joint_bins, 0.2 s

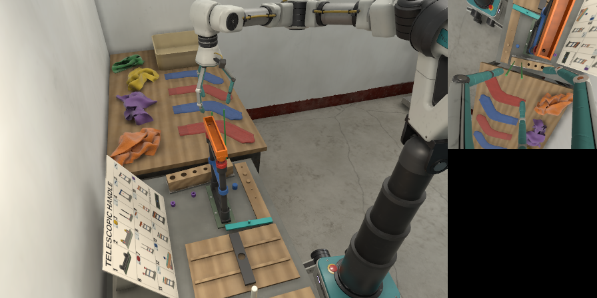R joints 67 56 -62 102 80 -101 46, 572 -342 368, -1 2 -100, 100 -6 -1, 102, tips 0 -55 199, 51 30 199, -51 29 199. Torso joints 529. Base. Camera 610 594 951, -6 -76 -65, -100 10 -2

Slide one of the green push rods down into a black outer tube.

121 127 126 125 123 134 132 118 128 135 126 123 125 128 133 125 128 128 128 128 128
